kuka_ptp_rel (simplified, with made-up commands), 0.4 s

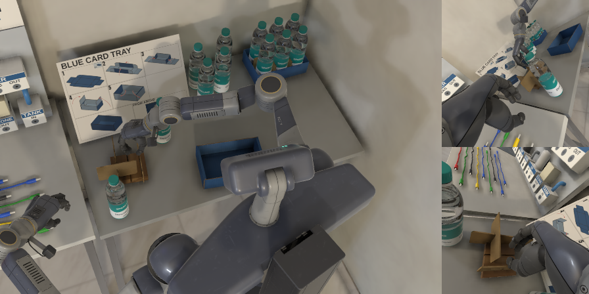R joints 17 92 -101 75 89 -42 21, 565 51 131, -8 9 -99, 74 67 0, 17, tips 15 31 124, 23 63 125, 7 62 126, -10 40 66, -21 40 59. L joints 85 73 -77 81 126 -76 -70, 462 351 193, 18 -33 -93, -46 80 -38, 26, tips 15 -26 124, 23 -67 125, 6 -67 125, -10 -40 66, -22 -39 59. Torso joints 536. Base. Camera -308 469 1635, 40 -37 -84, -59 -80 7

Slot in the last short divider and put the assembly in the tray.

R: PTP_REL {A1 1.41, A2 -5.02, A3 7.00, A4 -6.42, A5 11.82, A6 -7.47, A7 -30.19}
R: GRIP(16.4)
L: GRIP(26.3)
